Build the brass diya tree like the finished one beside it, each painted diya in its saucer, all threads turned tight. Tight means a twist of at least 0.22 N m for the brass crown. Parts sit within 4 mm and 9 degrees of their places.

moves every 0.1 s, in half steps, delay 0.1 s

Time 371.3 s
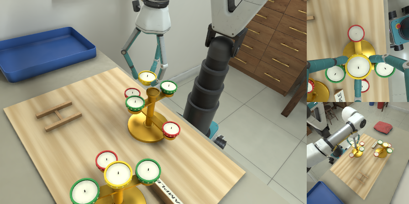C542 R507592378500600501600500507048t500471699i527516700m473516699e453526447

R519508485
hold
hold
hold
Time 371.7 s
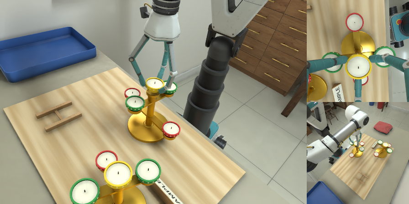C542 R511593374500600500600500508048t500471699i527516700m474516699e455527442

R501502502
R498508501502500499500
R498512501
R500514500504500498500t500507499i489494497m511494497
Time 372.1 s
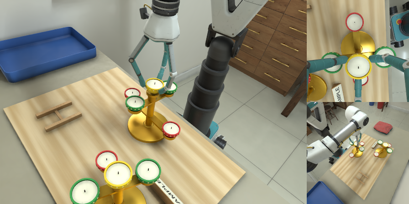C542 R511594374500600500600500508048t500471699i527516700m474516699e455527442

R503512501t500502500i496498499m504498499
R503508501t500499500i501500500m499500500
Rt500499500i501501500m499501500
Rt500498500i501501500m498501500
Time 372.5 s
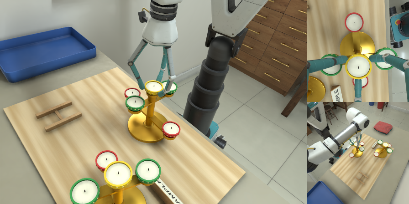C542 R511596374501600501600499508051t500469699i529516700m472516700e455528442

Rt500498500i502501500m498501500
Rt500494500i505503500m495503500
Rt500494500
Rt500495500
R503494501
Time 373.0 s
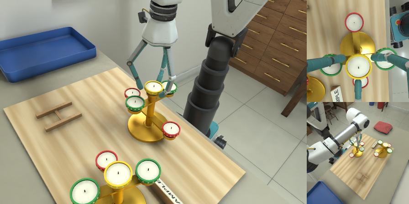C542 R511597374501600501600499508062t500464699i533519700m468519700e455529442

R503476501m499500500
R504450503
R502416508
R501394518
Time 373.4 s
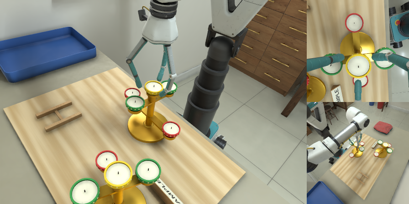C542 R511594374501600501600499508065t500462699i534520700m467520699e455527442

R496390546
R490398574
R487418601
R483436614
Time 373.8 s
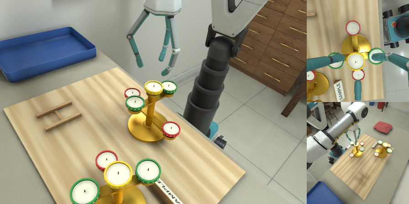C542 R510578379501600501600499508065t500462699i534520700m466520699e453520446

R485456606
R489470588
R494484556e487492551
hold
